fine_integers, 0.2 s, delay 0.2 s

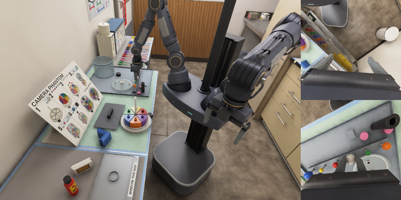R 188 -449 54, 0 0 -100, 89 45 0, 30. L 397 323 307, 0 0 -100, 0 100 0, 110. Base. Camera 854 459 758, -52 -58 -63, -76 64 4
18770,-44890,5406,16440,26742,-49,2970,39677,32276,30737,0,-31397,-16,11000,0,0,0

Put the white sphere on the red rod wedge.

18833,-44873,8614,15769,27194,-17,0,39688,32265,30739,-1,-31407,-10,11000,-4,0,0
